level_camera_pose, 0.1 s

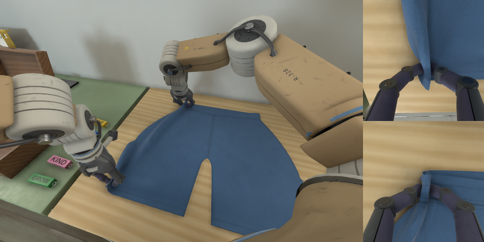R 15 428 566, 13 87 48, 97 0 -25, 2, tips 0 -6 146, 0 12 146. L -207 427 196, 0 100 0, 97 0 -25, 0, tips 0 13 145, 0 -5 146. Base. Head -31 43. Camera 1244, 0 69 73, 100 0 0
R504607392513587548597500475002t500500500i500500500 L448607299500600500597500475000t500500500i500500500 B500500500 E500500

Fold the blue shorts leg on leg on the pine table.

R504607392511587548597501475000t500531479i500455468 L448606299499600500597501475000t500468480i500543464
